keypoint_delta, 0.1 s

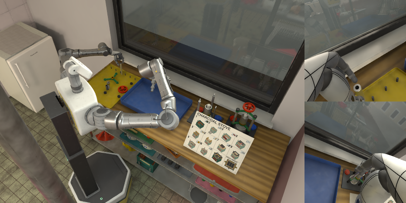R 36 1152 1194, 0 100 0, 82 0 57, 104, tips 9 -10 133, 25 112 135, 6 113 135, -11 113 131. L -310 1486 1850, 24 94 -24, -72 0 -70, 20, tips 14 -26 134, 17 -76 136, 7 -47 80, -11 -43 71. Base. Camera 2407, -1 74 67, 100 1 0

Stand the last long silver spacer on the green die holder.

R500500500500500499500500499t500500500m500500500r500500500 L500509499505501507493501495t501493500i500506500m500500500r500500500 B500500500
